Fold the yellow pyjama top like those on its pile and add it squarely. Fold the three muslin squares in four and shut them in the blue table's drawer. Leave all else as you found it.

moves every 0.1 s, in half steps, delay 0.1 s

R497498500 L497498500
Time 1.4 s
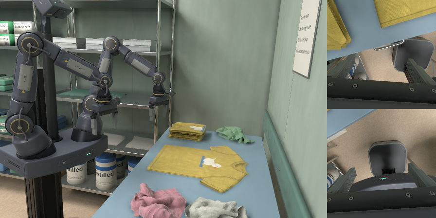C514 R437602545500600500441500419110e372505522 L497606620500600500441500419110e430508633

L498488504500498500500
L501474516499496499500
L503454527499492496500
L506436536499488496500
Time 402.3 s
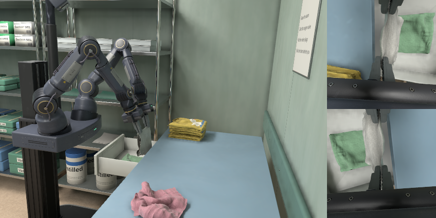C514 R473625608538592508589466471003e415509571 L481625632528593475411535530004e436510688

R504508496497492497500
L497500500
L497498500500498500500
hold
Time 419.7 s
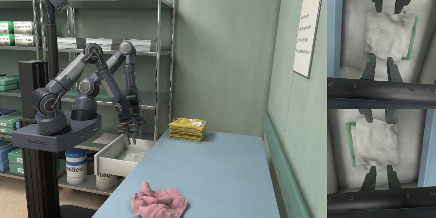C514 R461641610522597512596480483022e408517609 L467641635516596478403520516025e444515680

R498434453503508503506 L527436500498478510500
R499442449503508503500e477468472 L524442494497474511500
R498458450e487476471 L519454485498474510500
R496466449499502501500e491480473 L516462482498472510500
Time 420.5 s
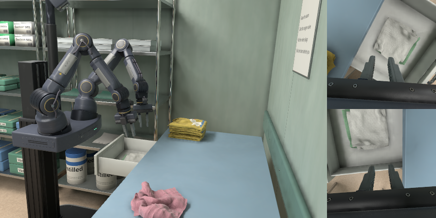C514 R461622590521597512596482477028e400506598 L477622631511598481402507479030e437511689

R493480454e497488473 L503478470500470508500
R492484453e500490473 L500482467500470508500
R492484453e501490472 L498484466500470508500
R492488453e501492472 L493486463501470507500
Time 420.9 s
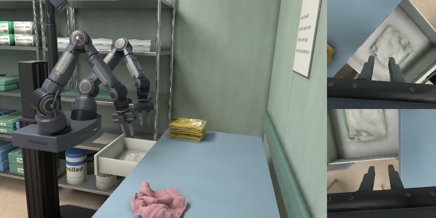C514 R460618580521597512596482477028e399503592 L478617625509598483410500457030e437510684

R490492454e502494473 L489490461501470507500
R490496463e502498479 L489494464500476506500
R493496474e502498485 L490498474498484504500
R495498488e503500492 L493498487499492501500
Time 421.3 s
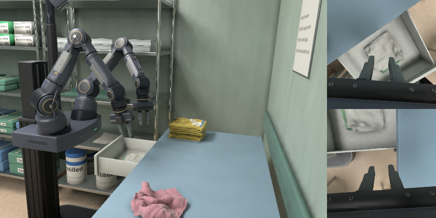C514 R459616570521597512596482477028e399501586 L477615617507599484421496439030e439509678

R497498497e503500497
Re503502500 L500498500500500500500
hold
hold
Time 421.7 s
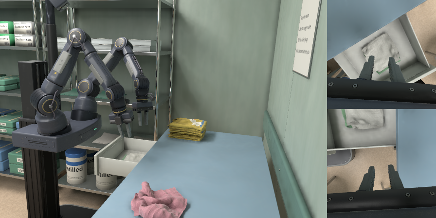C514 R459616569521597512596482477028e399501585 L476615616507599484423495436030e439509677

hold
R501500499501500499500
R510500499503500494500
R523498498502498490500
R534496496502498485500e510504488
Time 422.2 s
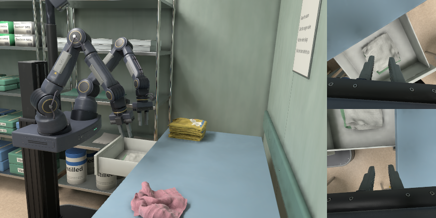C514 R460617569522597513595481477028e400501584 L476615616506599484423495436030e439509677

R544496492501498480500e513504482
R554494485498498474500e515504469
R562490475497500473500e516504461
R564488463494504470500e516504455
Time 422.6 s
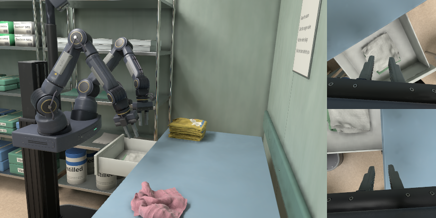C514 R470616567536592514592468478028e402502579 L476615616507599484423495436030e439509677

R563486453490508471500
R559484437485510473500
R550486424482514478500e510508437
R538488408479520484500e508510441
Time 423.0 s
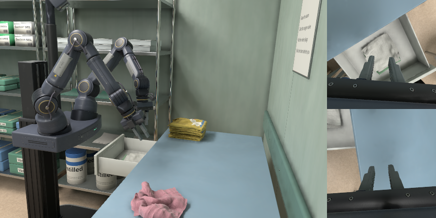C514 R484613557555584505582448477028e406502568 L476615616507599484423495436030e439509677

R521492405478522491500e505510438 L497498500
R503496397479524501500e500508432
R483502399480524511500
R460512404485524522500
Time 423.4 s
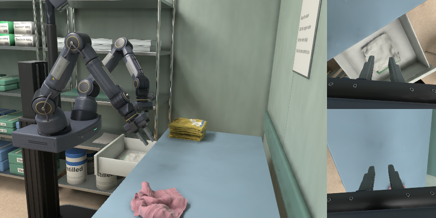C514 R490612537560579484574438474028e406504555 L476615615507599484423495436030e439509677

R445516417490520528500e487512436
R439514434495512532500e485508448
R433512451500506535500e482508451
R432510465507500534500e478508452
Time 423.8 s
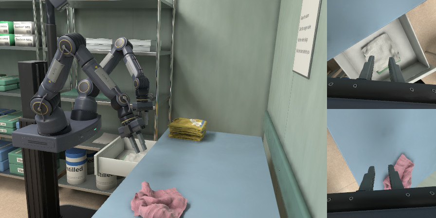C514 R480615518540586469581451467028e404506542 L476615615507599484423495436030e439509677

R434508479514496533500e478508458
R441504492519492529500e476506462
R446500504522490526500
R453496511522488521500
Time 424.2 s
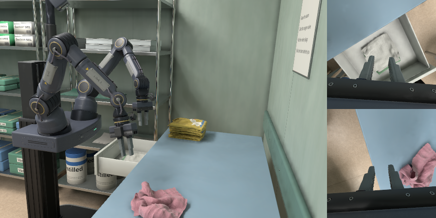C514 R466617513518596478591476466028e398507532 L476615615506599484423495436030e439509677

R458492514523488516500
R467490517522488512500
R474488516519488509500
R481488515517490506500
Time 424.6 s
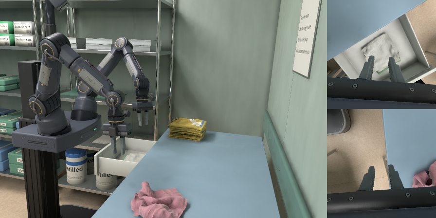C514 R457616515506600496596493472028e393508526 L476615615507599484423495436030e439509677

R485490514514492503500e496502496
R490494510510494502500
hold
hold
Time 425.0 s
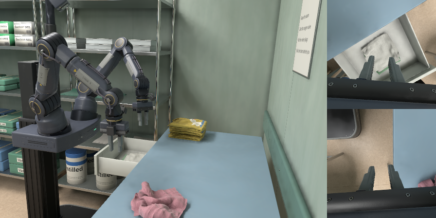C514 R454614518502600507597499478028e391508525 L476615615507599484423495436030e439509677

hold
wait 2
R498498504
hold
hold
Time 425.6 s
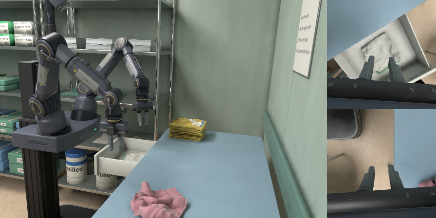C514 R454614518502600507597500478028e391508524 L476615615507599484423495436030e439509677

hold
B503499500
B512495500
B525490500
